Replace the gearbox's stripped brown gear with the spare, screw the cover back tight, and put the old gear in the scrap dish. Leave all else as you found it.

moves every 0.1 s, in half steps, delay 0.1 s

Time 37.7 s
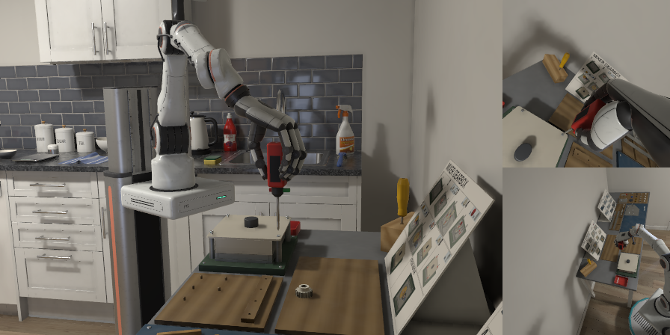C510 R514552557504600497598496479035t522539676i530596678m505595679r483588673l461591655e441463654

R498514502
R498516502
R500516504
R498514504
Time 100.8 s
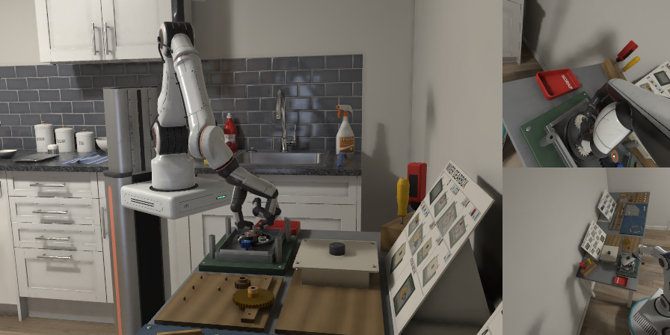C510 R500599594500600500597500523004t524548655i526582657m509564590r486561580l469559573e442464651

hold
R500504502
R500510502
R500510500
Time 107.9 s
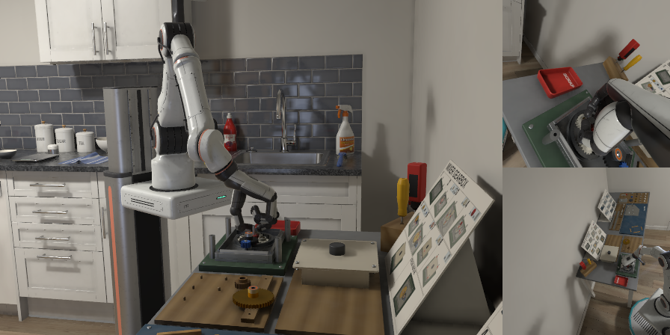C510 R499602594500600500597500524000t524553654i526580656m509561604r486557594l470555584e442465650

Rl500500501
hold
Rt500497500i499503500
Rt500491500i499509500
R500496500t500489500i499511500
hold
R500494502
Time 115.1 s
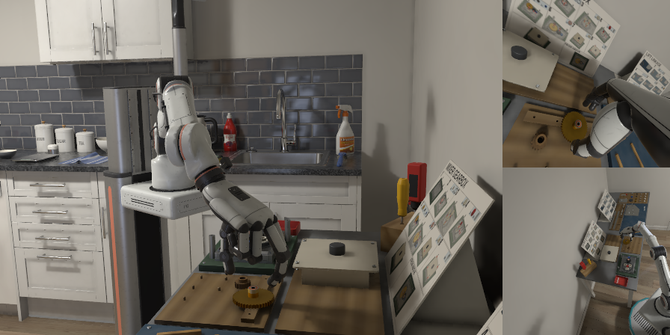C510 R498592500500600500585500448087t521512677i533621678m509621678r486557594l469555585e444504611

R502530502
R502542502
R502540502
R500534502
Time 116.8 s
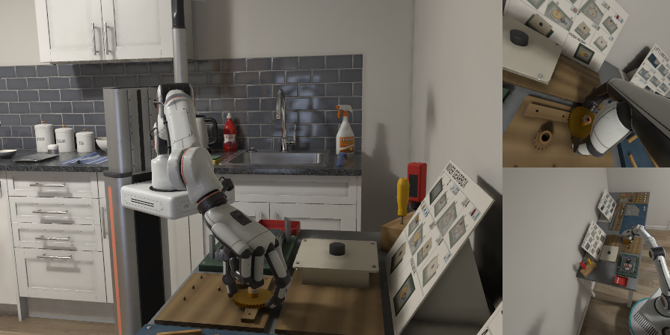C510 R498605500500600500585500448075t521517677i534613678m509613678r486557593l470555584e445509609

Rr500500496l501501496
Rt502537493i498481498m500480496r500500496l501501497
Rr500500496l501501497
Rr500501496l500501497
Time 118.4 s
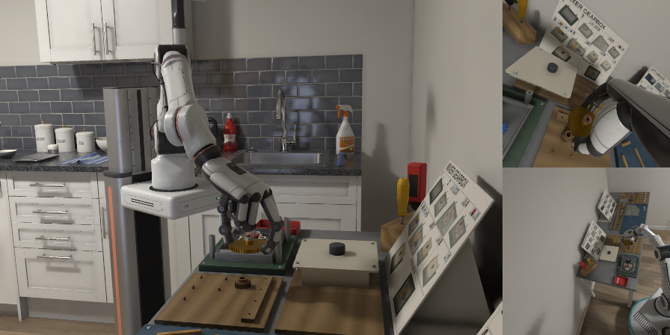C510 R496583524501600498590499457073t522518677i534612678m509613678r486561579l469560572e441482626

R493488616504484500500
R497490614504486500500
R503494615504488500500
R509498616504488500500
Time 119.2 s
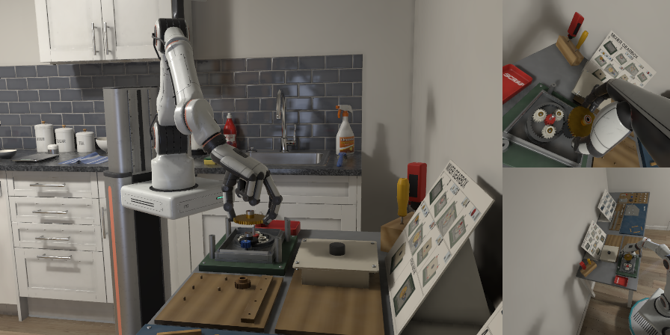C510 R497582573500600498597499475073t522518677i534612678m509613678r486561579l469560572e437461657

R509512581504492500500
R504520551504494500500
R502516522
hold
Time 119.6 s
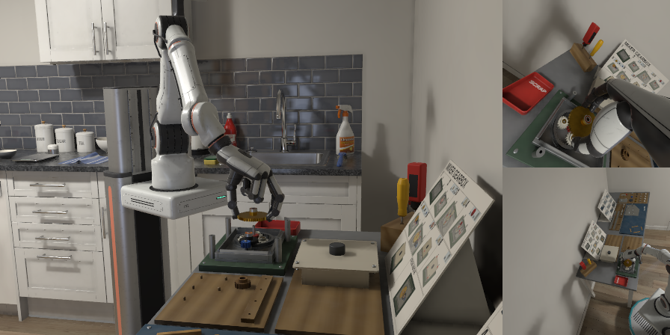C510 R498585587500600499598500480073t522518677i534612678m509613678r486561579l469560572e436458666

hold
hold
hold
hold
hold
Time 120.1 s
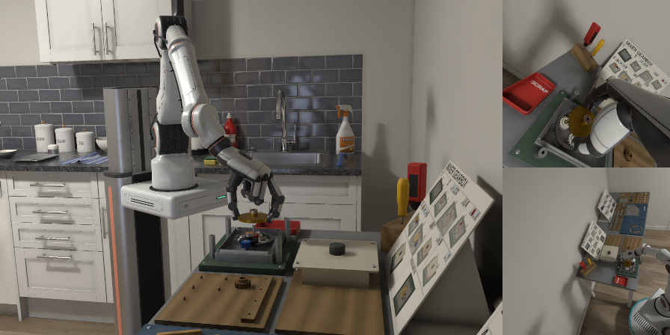C510 R498586588500600500598500480073t522518677i534612678m509613678r486561579l469560572e436458666

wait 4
R498512500
R500526500
R500526502
R500516502
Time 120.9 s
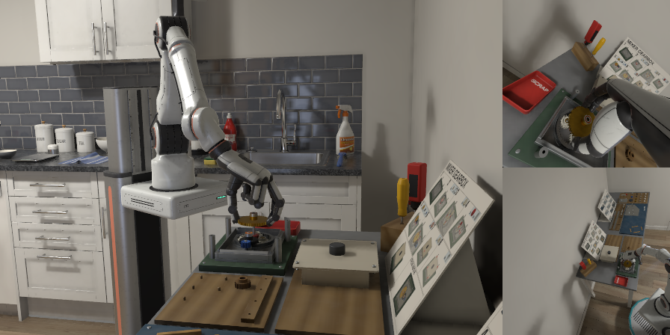C510 R498589587500600501598500480073t522518677i534612678m509613678r486561579l469560572e437459663

R498506502
hold
hold
hold
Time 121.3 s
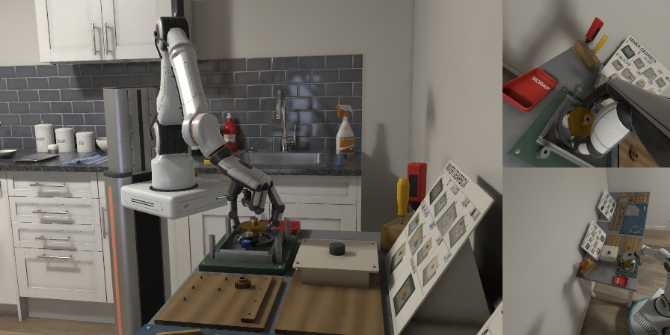C510 R498592588500600500598500480073t522518677i534612678m509613678r486561579l469560572e437459662

R498506502
R498518502
R500524502
R500522500
R498510502498500500500
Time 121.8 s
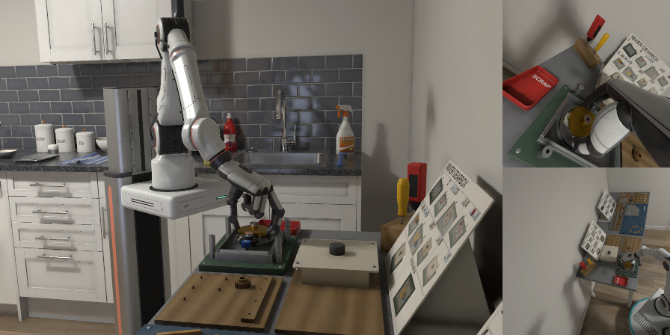C510 R498596588500600501598500480073t522518677i534612678m509613678r486561579l469560572e438460659

R498500502
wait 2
R500502500t501519498i499491499m500490498
R500504500t500499500i500499500m500499500
R498502502i500501500m500501500
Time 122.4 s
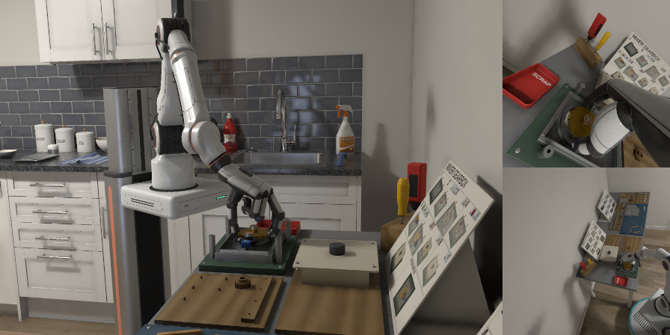C510 R499597588500600500598500480074t522517677i534612678m509613678r486561579l469560572e438461658

R498502502t500499500i500502500m500502500
R498500502t500499500i500502500m500502500
R498494502t500498500i500503500m500503500
R500472502t500494500i500508500m500508500r500498505l501498504
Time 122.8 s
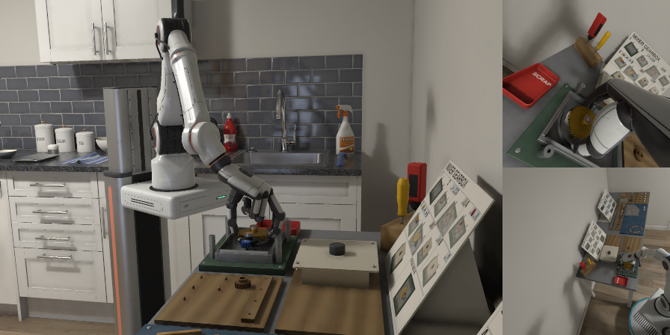C510 R498597588500600500598500480079t522514677i534615678m509615678r486561579l469560572e438461658

R502450498t500496500i500506500m500506500l500498504
R518436486t500499500r500497509l501497508
R536438470r500499506l500499505
R558458452r500500505l500500505
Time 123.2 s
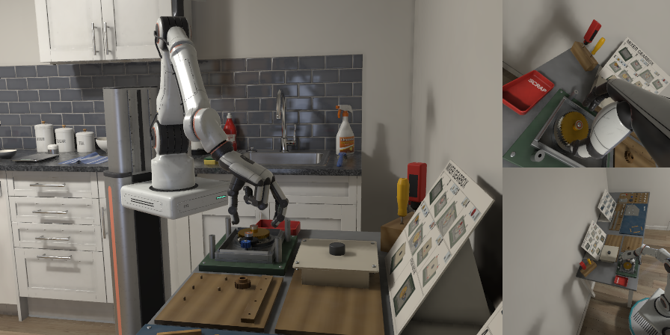C510 R501587585500600499598500480089t522511677i534621678m509621678r486558587l469556579e437459663

R571484439r500500503l500500502
R580496432r500500503l501500502
R580496432r500500503l501500502
R578494434r500499502l501500502
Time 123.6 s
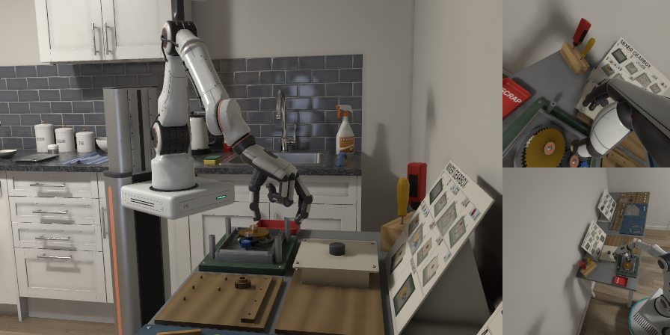C510 R517583572499600501598501480088t522512677i534621678m509621678r486558592l469557582e443463654

R578494434r500499502
R578496432l500499501
R580496432
R578494434
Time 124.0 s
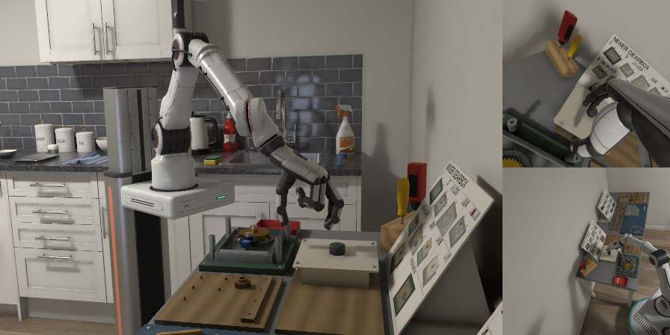C510 R534582558499600501598501480088t522512677i534621678m509621678r486557594l469556584e453473642

R571496441
R553506456l501500500
R533514471496502498500
R515510488
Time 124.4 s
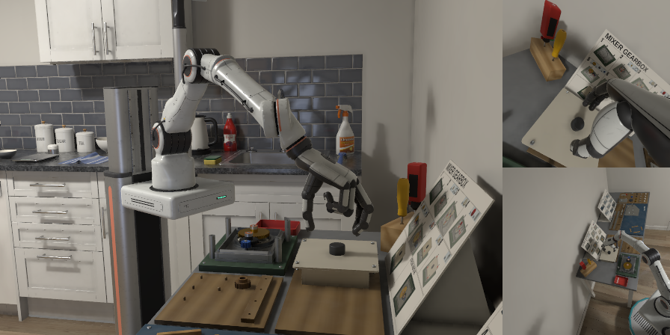C510 R548583547499600501598502480088t522512677i534621678m509622678r486557594l470556584e462485632

hold
hold
hold
R498500500500500498500
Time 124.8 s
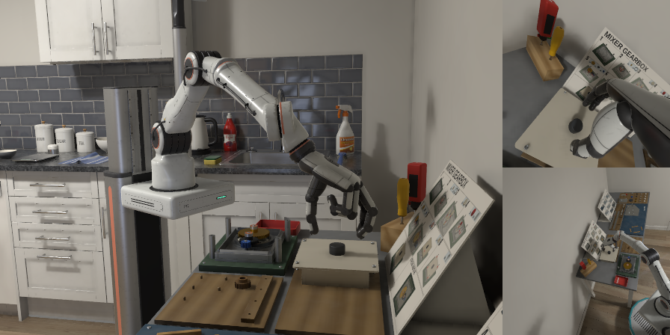C510 R549584546499600500598501479088t522512677i534621678m509621678r486557594l470556584e463487631

hold
R498498502
hold
hold
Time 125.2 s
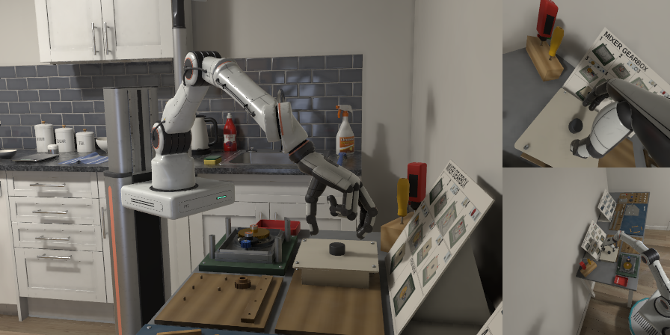C510 R549584546500600500598500479088t522512677i534621678m509621678r486557594l470556584e463487631

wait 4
R500508502t500505500i500495500m500495500
R498520502
R498526502i500495500m500495500
R498524502t500504500i500495500m500495500
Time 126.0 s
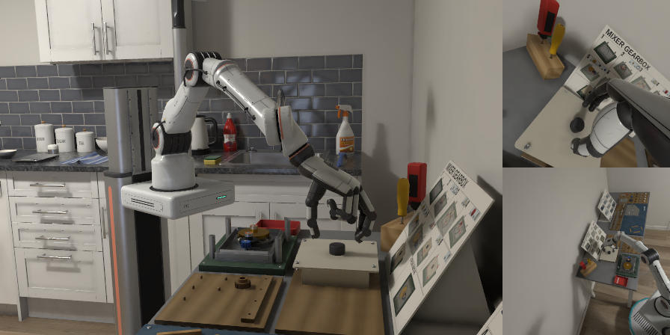C510 R549587546500600500598500479080t522516677i534617678m509617678r486557594l470556584e463488630

R498524504t500504500i500495500m500495500
R498524502i500495500m500494500
R500520502t499504500i500495500m500494500
R500516502t499504500i500494500m500494500
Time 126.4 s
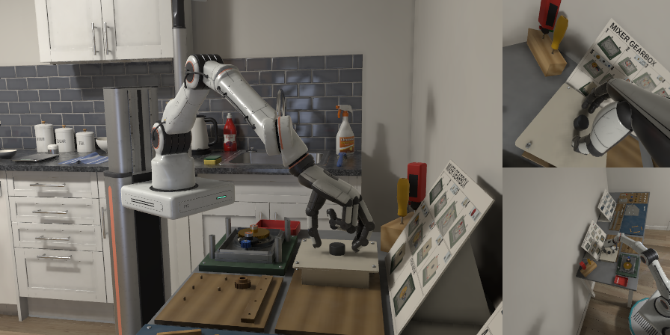C510 R549593546500600500598500479070t522520677i534611678m509611678r486557594l470556584e464489629

Rt500504500i500494500m500494500
Rt500504500i500494500m500494500
Rt500504500i500494500m500494500
Rt500505500i500494500m500494500
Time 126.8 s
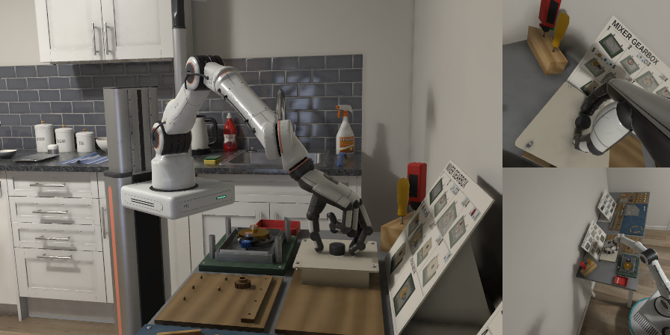C510 R549595546500600500598500479057t521524677i534603678m509603678r486557594l470556584e464490629

Rt500505500i500494500m500494500
Rt500505500i500494500m500494500
Rt500505500i500494500m500494500
Rt500505500i500494500m500494500
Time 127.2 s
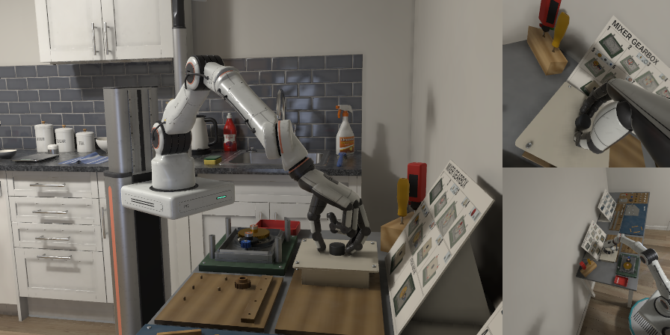C510 R549595546500600500598500479044t521530677i534596678m509595678r486557594l470556584e464490629

Rt500505500i500494500m500494500
Rt500506500i500494500m500494500
Rt500506500i499498500m500500499
R498500502t500506500
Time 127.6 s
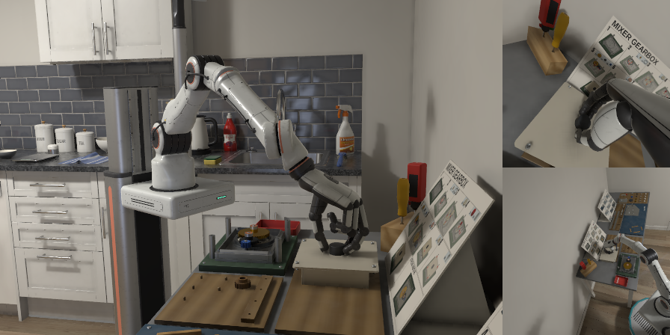C510 R549594546500600500598500479032t522536677i534589679m509590679r486557594l470556584e464490629

Rt500509498i499494498m500493498r500500499
Rt502523493i498485496m499485495r500500496l500500497
Rt503534488i497480493m499480492l501500496
Rt503535488r500500496l501501496
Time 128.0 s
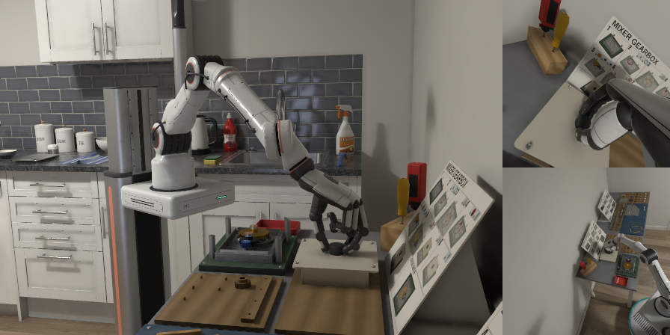C510 R549595546500600500598500479028t522539677i534588678m509588678r486557592l470556583e464490629

Rt503537487i497481493m499482492r500500496l501501496
Rm499481492r500500496
Rr500501496l500501497
R498496502r500501496l500501497
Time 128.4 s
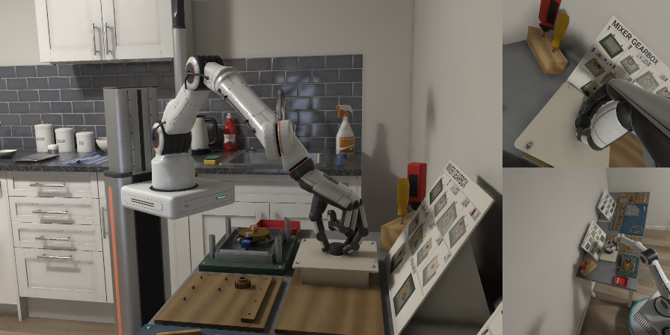C510 R549595546500600500598500479027t522539676i534587678m509588678r486557587l470557578e464490629

R498480502t503538486i497480493r500501496l500501497
R498460502t504539485m499480491r500501496l500501497
R498430500l500501497
R494410503r499502498l500501498
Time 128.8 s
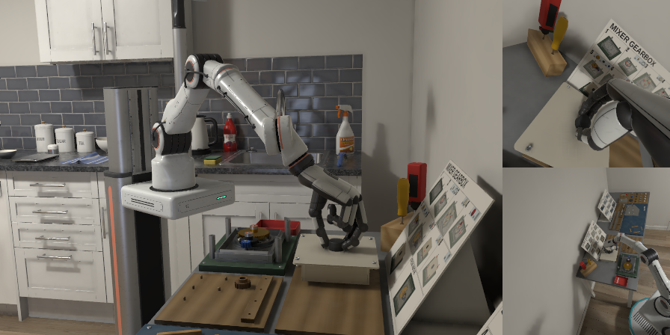C510 R549590546500600500598500479027t521540676i535587678m509589678r486558582l469558574e464489629

R476416519
R452432535
R430456547t504539486r500502498
R420474553
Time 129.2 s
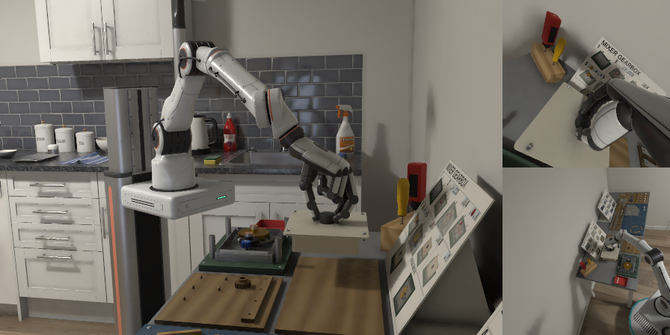C510 R542575550501600499598499479027t521540676i535587678m509589678r486560580l469559573e458479636

R417486557
R417486557
R417484557
R417486557
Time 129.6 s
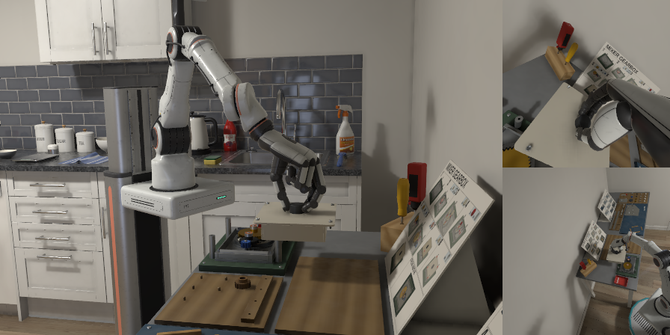C510 R524572562501600499598499479027t521540676i535587678m509589678r486561579l469559572e448467648

R417488557
R415492557
R422494554
R430500549
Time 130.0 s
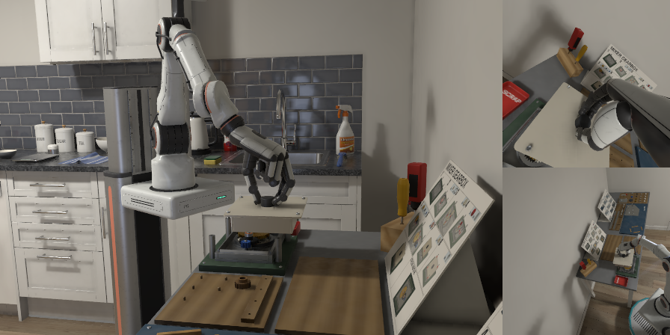C510 R506571574501600499598499479027t521540676i535587678m509589678r486561579l469559572e439460661

R450510535
R470516521
R487512509
R496502504
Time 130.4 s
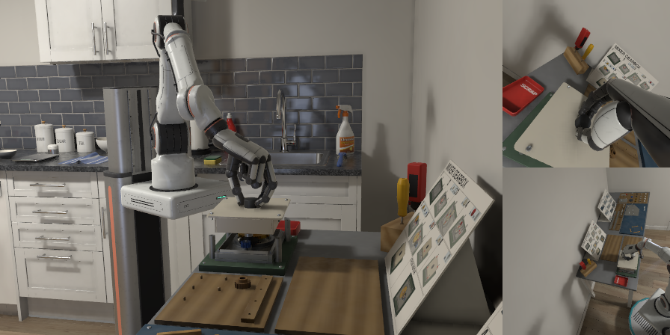C510 R497574580501600499598499479027t521540676i535587678m509589678r486561579l469559572e434457667

hold
hold
Rt507539486i495479492
hold
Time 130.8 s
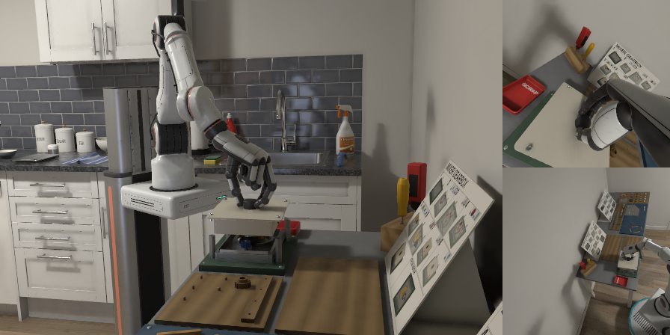C510 R497574580500600500598500480027t521540676i535587678m509589678r486561579l469559572e434457667

hold
hold
Rt504539485
Rt502539485
